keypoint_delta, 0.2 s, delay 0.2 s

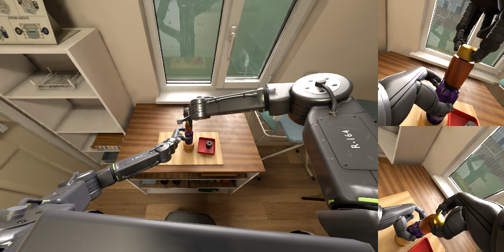R -1 495 410, 1 100 0, -32 0 95, 27, tips 12 18 105, 21 58 106, 5 58 106, -8 34 48, -18 34 43. L -7 600 409, 80 50 34, 39 0 -92, 40, tips 13 -11 104, 20 -64 106, 5 -64 105, -9 -36 47, -18 -35 42. Base. Head 5 52. Camera 762, 0 79 61, 100 0 0

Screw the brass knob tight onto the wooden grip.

R501499500534500517466501483t500497500i500506500m500505500r500500504l500499503 L501500500494500514506500487t503468491i498516496m500515496r500500500l500500500 B500500500
